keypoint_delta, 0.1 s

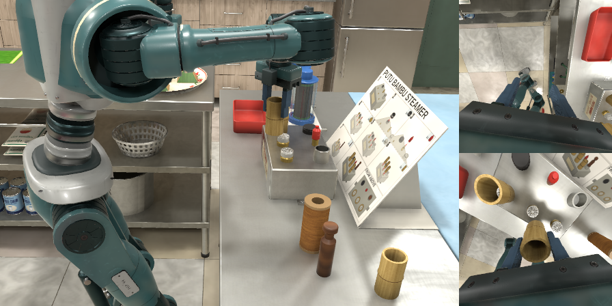R 132 471 1135, 1 100 0, 72 -1 -69, 47. L -188 420 1408, 0 100 0, 97 0 -24, 61. Base. Camera 676, 1 47 88, 100 -3 0

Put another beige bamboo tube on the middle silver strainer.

R506502504511500491490500510 L500500500 B500500500
